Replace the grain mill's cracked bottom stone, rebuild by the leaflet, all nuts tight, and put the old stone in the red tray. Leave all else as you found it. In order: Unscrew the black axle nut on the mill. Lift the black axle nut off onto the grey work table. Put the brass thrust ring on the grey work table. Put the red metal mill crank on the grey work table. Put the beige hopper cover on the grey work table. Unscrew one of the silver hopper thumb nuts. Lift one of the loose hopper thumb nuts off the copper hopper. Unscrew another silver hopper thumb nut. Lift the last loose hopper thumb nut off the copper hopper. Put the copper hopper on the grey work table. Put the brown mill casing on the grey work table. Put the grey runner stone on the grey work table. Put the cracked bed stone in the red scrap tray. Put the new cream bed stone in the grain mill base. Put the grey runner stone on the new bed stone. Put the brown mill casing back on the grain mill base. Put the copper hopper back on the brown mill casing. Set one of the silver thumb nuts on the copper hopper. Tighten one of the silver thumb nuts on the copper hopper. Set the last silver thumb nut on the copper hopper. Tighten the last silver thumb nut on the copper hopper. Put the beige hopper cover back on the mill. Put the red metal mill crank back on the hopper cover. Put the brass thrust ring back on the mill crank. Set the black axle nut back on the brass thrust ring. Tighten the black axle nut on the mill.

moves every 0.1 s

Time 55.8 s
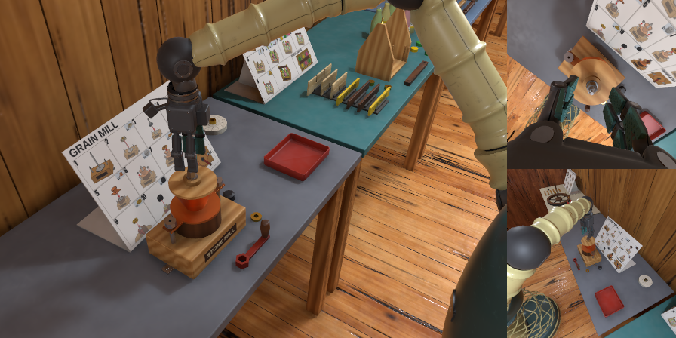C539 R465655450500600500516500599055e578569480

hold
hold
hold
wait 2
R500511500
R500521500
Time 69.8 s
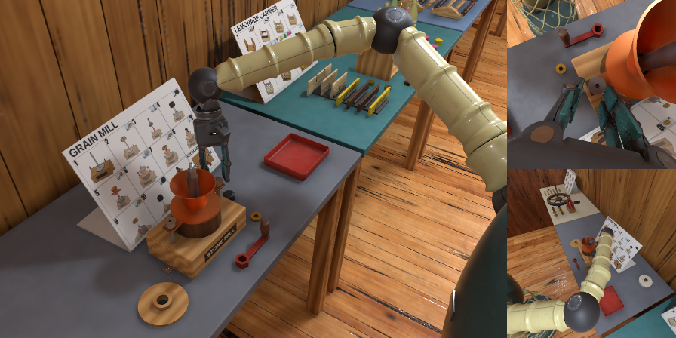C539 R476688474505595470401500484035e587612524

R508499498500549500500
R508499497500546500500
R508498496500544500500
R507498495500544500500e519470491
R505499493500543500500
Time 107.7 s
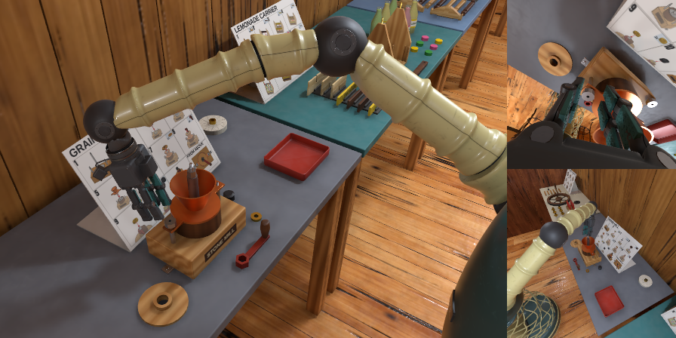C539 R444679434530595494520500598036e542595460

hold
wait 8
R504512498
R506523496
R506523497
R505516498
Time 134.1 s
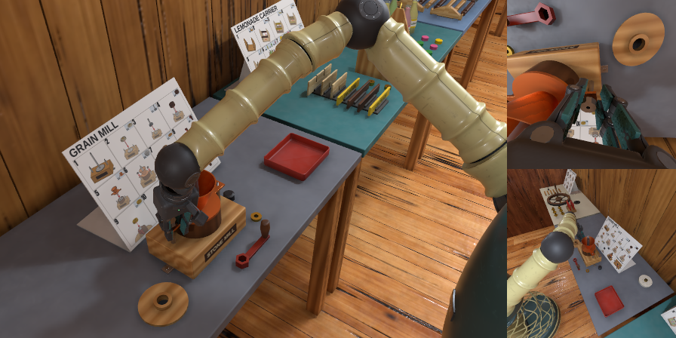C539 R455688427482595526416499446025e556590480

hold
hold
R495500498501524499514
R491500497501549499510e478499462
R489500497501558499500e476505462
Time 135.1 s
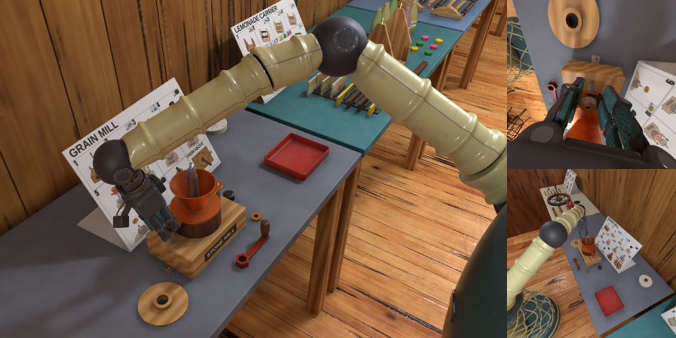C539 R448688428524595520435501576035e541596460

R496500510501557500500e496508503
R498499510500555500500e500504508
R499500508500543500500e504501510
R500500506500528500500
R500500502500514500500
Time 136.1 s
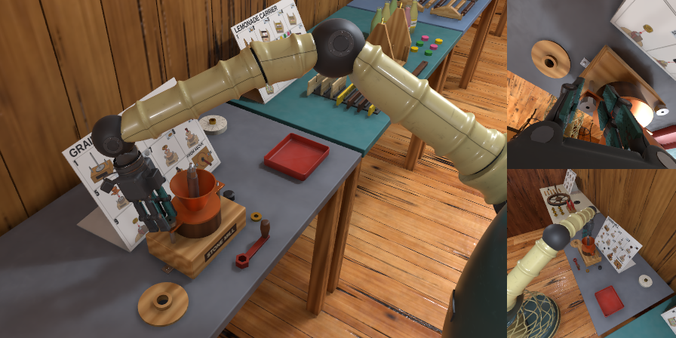C539 R447687433530595494520500598035e541597463

hold
hold
R500500500500496500500
R500500496500478500500
R500500492500459500500
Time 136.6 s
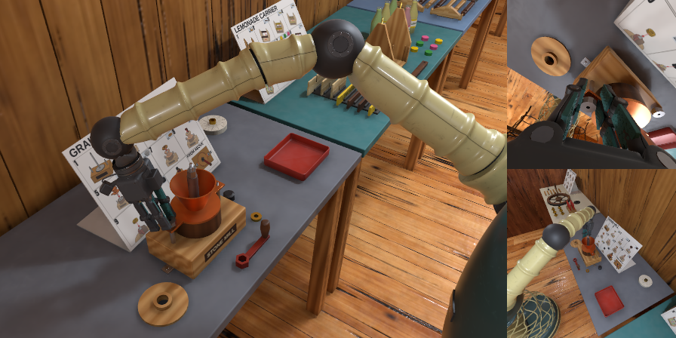C539 R447687432531595498507500600025e541597461

R502500491500450500500e497499493
R503500491499449500500e502496499
R505500492499449500500e506492502
R506500493499450500500e510490507
R508500495499450500500e513489513
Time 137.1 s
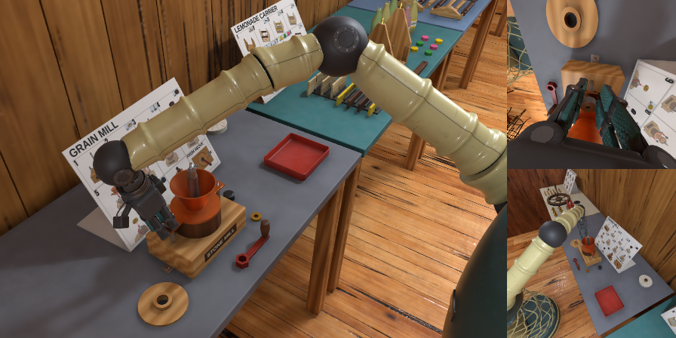C539 R449687428519595525422499562025e542594460

R509499496499449499500e515489518
R509498498499449499500e517490524
R509497499499450499500e520492529
R509496501499450499500e521497534
R509496503499452499500e522500537
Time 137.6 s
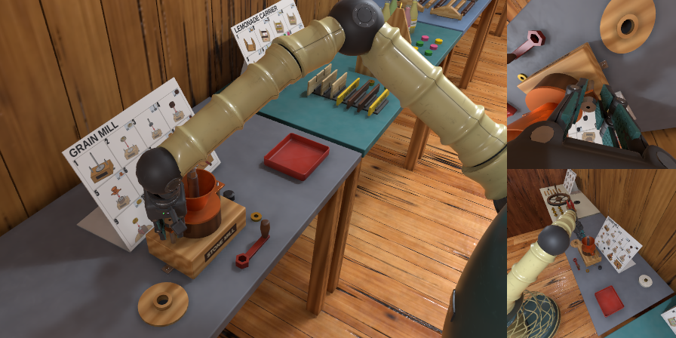C539 R454687427490595530405499470025e552589474

R507495503500462499500e518502531
R505495502500474499500e512503522
R502495501500487499500
R501499500500496500500
hold
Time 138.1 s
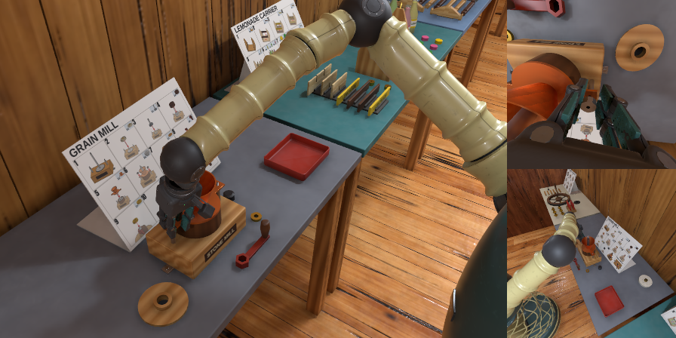C539 R456686428479595523426500433025e558590484

hold
R503490497500504500500
R506483493500508500500
R512491484500514500500
R517507478500519500500e493492479
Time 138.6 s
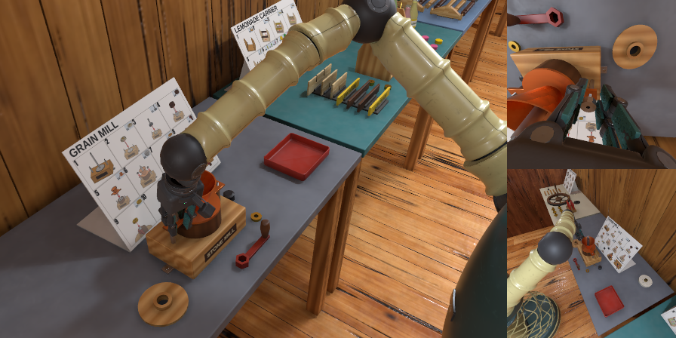C539 R459682425482595525418499443025e558586480

R516525478501523499500e486499476
R513535482500525499500e481505476
R509536489500522500500e482509482
R504531495500516500500
R502522499500508500500
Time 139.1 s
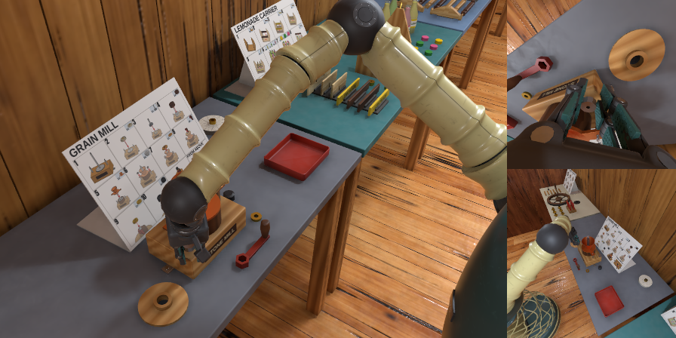C539 R465699417493595530402500479025e550589469

R501514500
R501506500500500500500
hold
hold
R500501500499500500515
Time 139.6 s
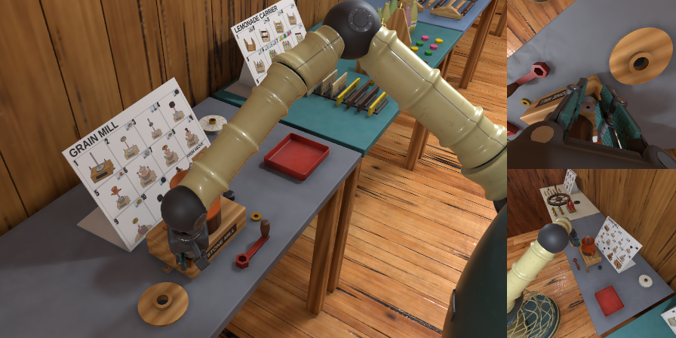C539 R465702417494595531402500481025e549590468

R500501499500500500511
hold
hold
R500499500
hold
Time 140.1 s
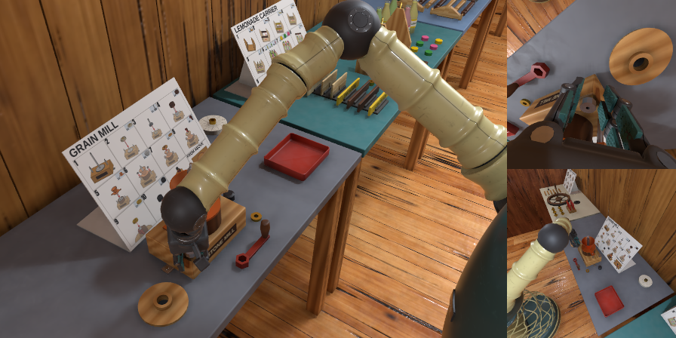C539 R465702417494595531402500481036e549590468

hold
hold
R501485497499502500540
R501469497497506500540e511490505
R501458507495512501540e517488515
R501457520493518502540e522488522
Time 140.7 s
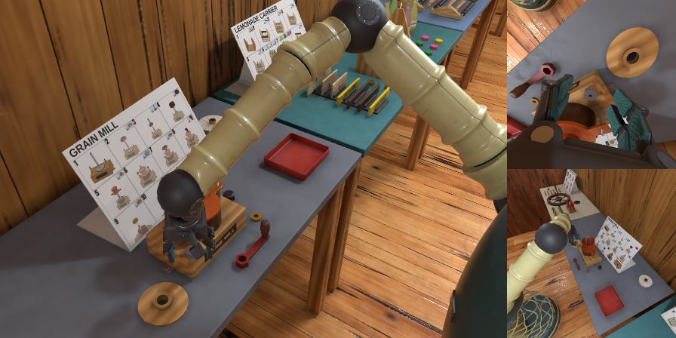C539 R465691417496596527400499490079e553586471

R500458529491521502533e525489526
R500459532491521501500e525492526
R500460534492521501500e525493525
R500462535492521501500e525495525
R499464538491521501500
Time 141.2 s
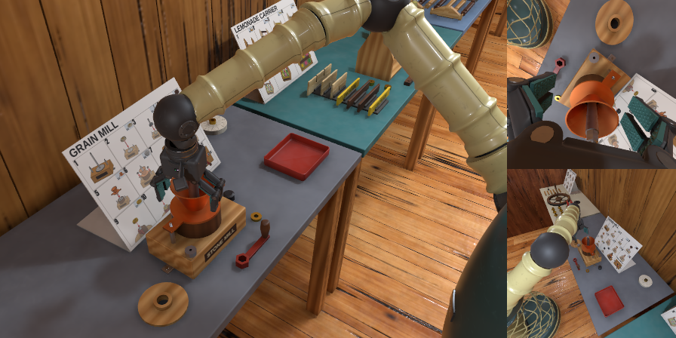C539 R465669435501599512405497530112e567582485

R499468538492520501500
R499479533493517501500
R499491525495514501500
R499498514
R500499504500502500500
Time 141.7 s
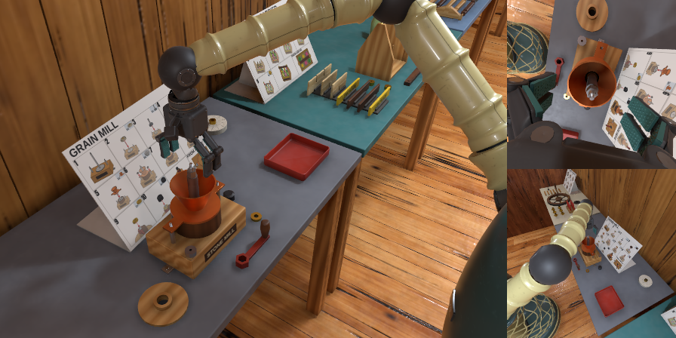C539 R465659450500600500417500556112e575581494

hold
hold
hold
hold
hold
hold
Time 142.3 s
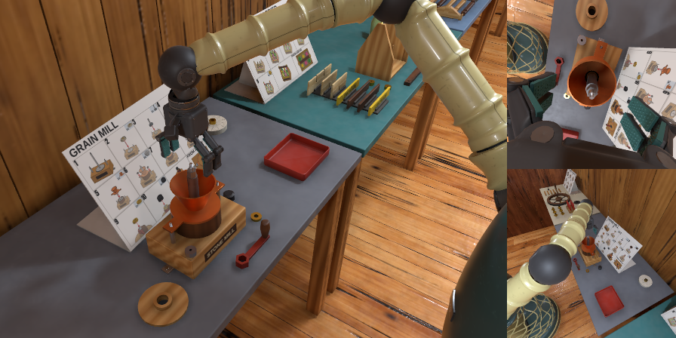C539 R465659450500600500417500556112e575581494

R499514500e497507505
R499529500e494512507
R499536500
R499534499
R500526498
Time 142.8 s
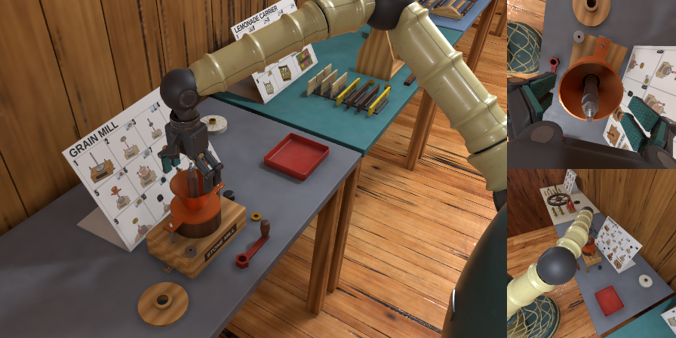C539 R464673450500600500417500556112e572586495

R501520499
R501511500
hold
hold
hold
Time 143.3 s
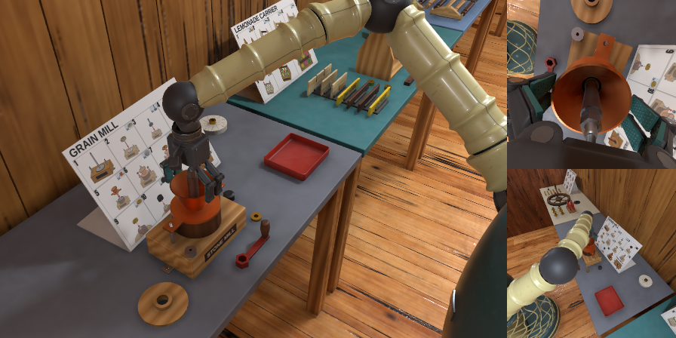C539 R465678450500600500417500556112e571587496

R499500500500499500460
R500500500500499500460
R500499500500500500460
R500500500500500500490
R500500500500500500490
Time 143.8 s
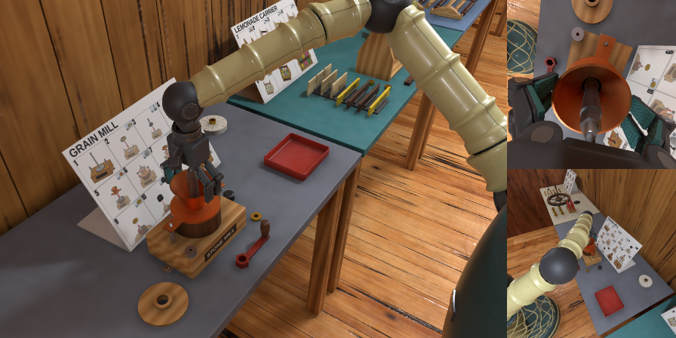C539 R464678450500600500417500555107e571587496

R500500499500500500490
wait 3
R500500500
hold
hold
R500485500e504498502
R500470500
R500461499
R500461499500500501500
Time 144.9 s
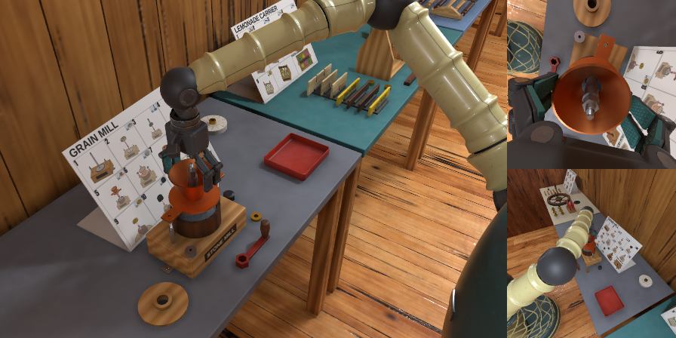C539 R465668450500600500417500555107e573585495

R499460499e508489496
R500460500e507491496
R501462500
R500462499
R498459498
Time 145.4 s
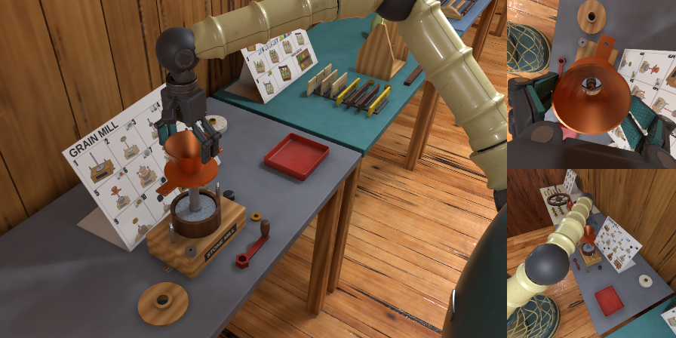C539 R464648450500600500417500555107e577579492

R496458496e500490489
R489464490e492494485
R481475483
R472493475
R466508469
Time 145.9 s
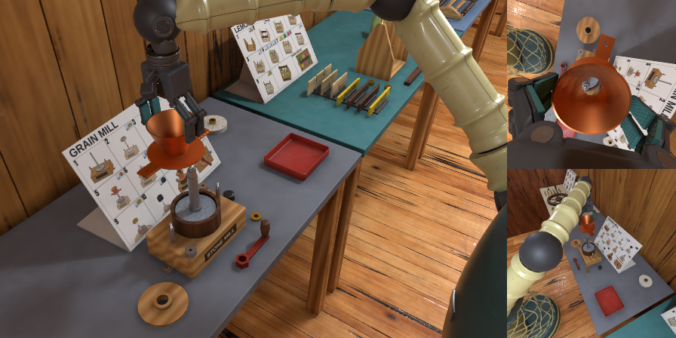C539 R458633445500600499417500555107e570576482

R466520469
R467527471e466517476
R469531473e467521479
R471534474e469522479
R472536474e471522478
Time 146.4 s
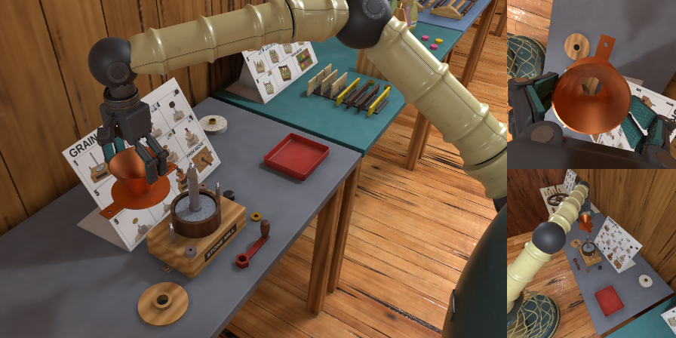C539 R439648428500600500417501555107e552586468

R473537475e471523478
R474539477e473524478
R475541478500501501500e473526478
R476542479e475528479
R477542480e476529479
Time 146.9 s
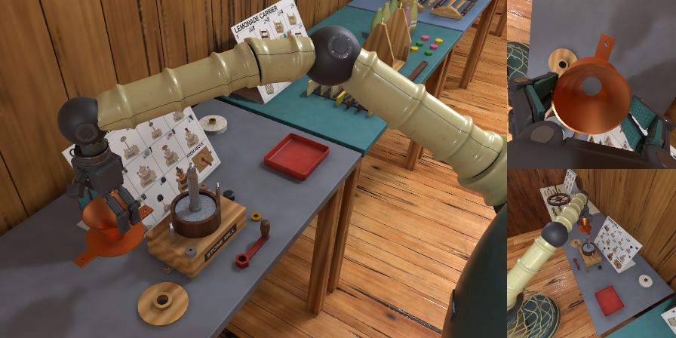C539 R424670415500600500417500556107e537600456

R479543481e478530480
R481544482e479531481
R483546484e481532482
R485547486e482532483
R489544491501500500500e487529488
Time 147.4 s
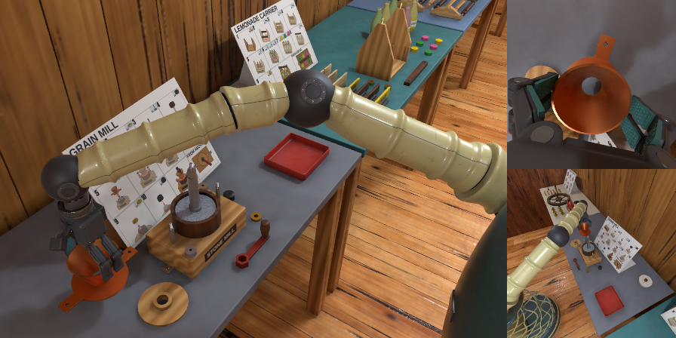C539 R414695405500600499417501556107e526618445

R494538495
R499527498
R500516500
R501505501
R501500501
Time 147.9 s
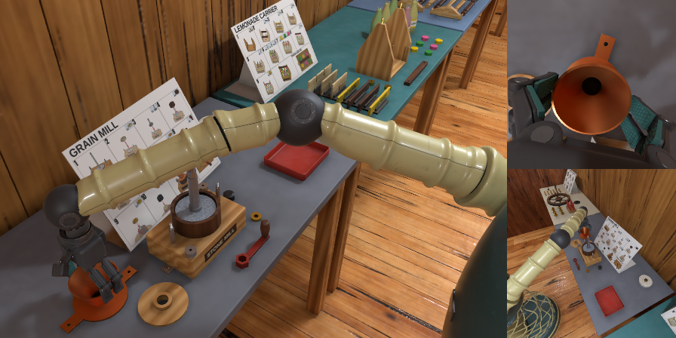C539 R412708404500600500417500556107e523625443

hold
hold
R500501500500500500514
hold
R500501500
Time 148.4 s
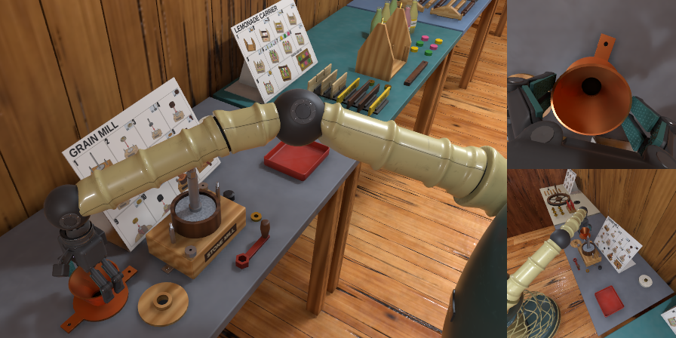C539 R412709404500600500417500556112e523625443

hold
hold
hold
R500494500
R500485500
R500479500
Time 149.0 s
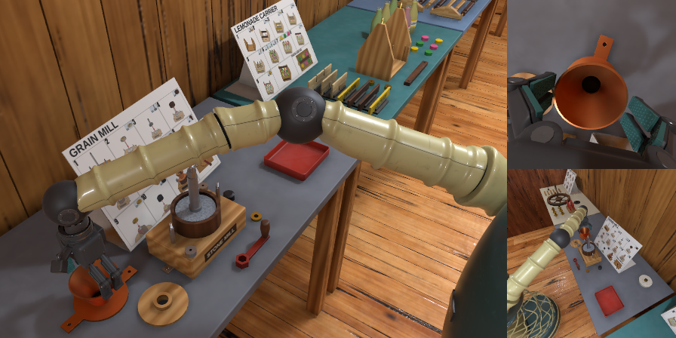C539 R412705404500600500417500556112e523624443

R501479499
R500486499
R500494500
hold
hold
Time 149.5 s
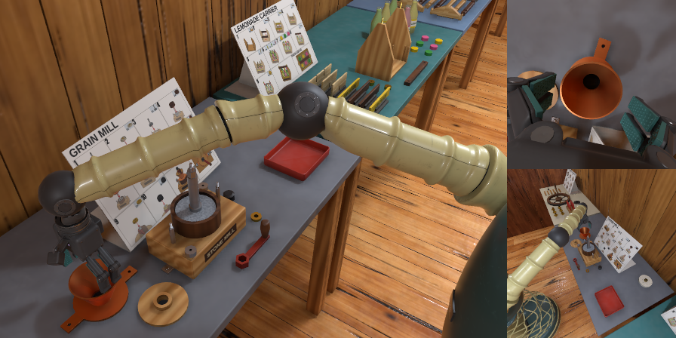C539 R412700404500600500417500556112e524621443

R503482501500500501460
R506464503500500501460e509479507
R513453507501500501460e514471513
R519454509501500501460
R525457513500500501460
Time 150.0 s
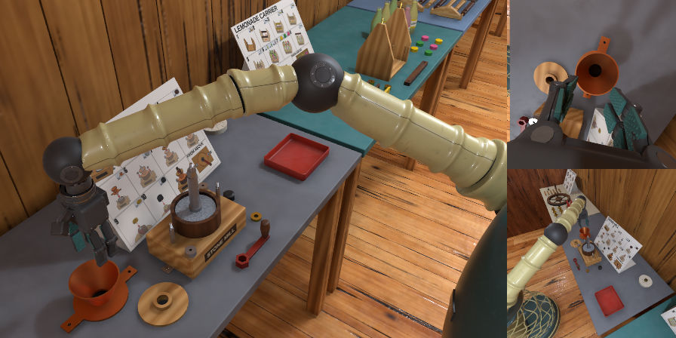C539 R419680407498600501417498556045e530608448

R531461516500500500470
R535465519500500500500
R537469521501500500500e533467532
R540474522501500500500e535470534
R543479523500500500500e537472534
